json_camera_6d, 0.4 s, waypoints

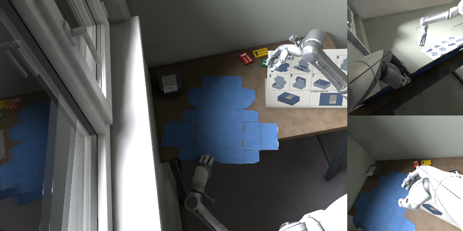R 444 -224 1623, -56 72 42, -6 -54 84, 35, tips 14 25 134, 25 76 135, 6 76 135, -11 77 131. L 182 213 1726, 39 -53 75, 1 82 58, 0, tips 17 -43 134, 26 -57 136, 6 -58 135, -11 -57 132. Base. Camera 2373, -15 -55 -82
{"right": {"position": [0.444, -0.224, 1.623], "rotation": [-0.829, -0.440, -0.345, -0.061, -0.543, 0.838], "gripper": 0.035, "thumb": [0.014, 0.025, 0.134], "index": [0.025, 0.076, 0.135], "middle": [0.006, 0.076, 0.135], "ring": [-0.011, 0.077, 0.131]}, "left": {"position": [0.182, 0.213, 1.726], "rotation": [0.919, 0.216, -0.331, 0.015, 0.818, 0.575], "gripper": 0.000, "thumb": [0.017, -0.043, 0.134], "index": [0.026, -0.057, 0.136], "middle": [0.006, -0.058, 0.135], "ring": [-0.011, -0.057, 0.132]}, "base": [0.000, 0.000, 0.000]}

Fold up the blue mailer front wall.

{"right": {"position": [0.444, -0.224, 1.623], "rotation": [-0.829, -0.440, -0.345, -0.060, -0.543, 0.837], "gripper": 0.035, "thumb": [0.015, 0.025, 0.134], "index": [0.025, 0.076, 0.135], "middle": [0.006, 0.076, 0.136], "ring": [-0.011, 0.076, 0.131]}, "left": {"position": [0.216, 0.226, 1.696], "rotation": [0.951, 0.061, -0.303, 0.056, 0.931, 0.361], "gripper": 0.000, "thumb": [0.021, -0.074, 0.118], "index": [0.021, -0.038, 0.127], "middle": [0.006, -0.048, 0.131], "ring": [-0.011, -0.051, 0.129]}, "base": [0.000, 0.000, 0.000]}
